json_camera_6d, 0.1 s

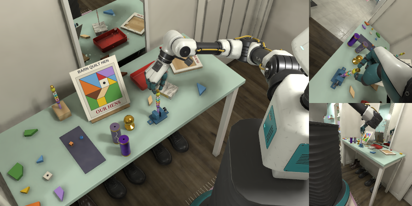R 13 -56 1344, 2 62 79, -74 53 -40, 7, tips 16 30 124, 15 61 126, 6 44 72, -10 41 64, -22 40 57. Base. Camera 2019, -2 -62 -78
{"arm": {"position": [0.013, -0.056, 1.344], "rotation": [0.667, 0.577, -0.471, -0.745, 0.532, -0.402], "gripper": 0.007, "thumb": [0.016, 0.030, 0.124], "index": [0.015, 0.061, 0.126], "middle": [0.006, 0.044, 0.072], "ring": [-0.010, 0.041, 0.064], "little": [-0.022, 0.040, 0.057]}, "base": [0.000, 0.000, 0.000]}

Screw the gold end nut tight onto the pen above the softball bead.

{"arm": {"position": [0.013, -0.057, 1.344], "rotation": [0.667, 0.578, -0.470, -0.745, 0.532, -0.403], "gripper": 0.007, "thumb": [0.006, 0.032, 0.124], "index": [0.024, 0.060, 0.126], "middle": [0.006, 0.044, 0.072], "ring": [-0.010, 0.041, 0.063], "little": [-0.022, 0.040, 0.058]}, "base": [0.000, 0.000, 0.000]}
